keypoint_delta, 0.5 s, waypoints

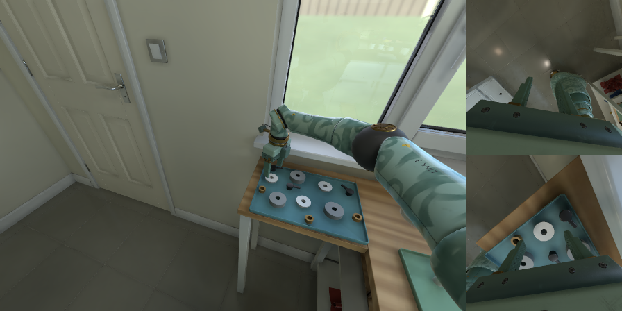R 154 486 561, 0 100 0, 68 0 73, 78. L -495 325 34, -1 100 0, 91 1 40, 46. Base. Head -24 37. Camera 551, 0 60 80, 100 0 0

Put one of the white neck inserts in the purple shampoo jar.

R500508499510499512489499490 L500500500 B500500500 E500500
